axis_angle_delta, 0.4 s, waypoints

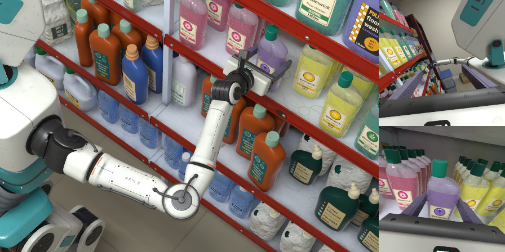R 652 -455 1106, 95 2 -32, 2 -100 0, 88. L 310 90 1307, -5 -100 -7, -98 6 -20, 128. Camera -413 -913 2397, 47 32 -83, 62 -79 5

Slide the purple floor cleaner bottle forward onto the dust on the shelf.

right position: 0.0 0.0 -0.2; rotation: -0.52 0.85 -0.03 0.6; gripper: 10.6
left position: 0.0 0.0 0.0
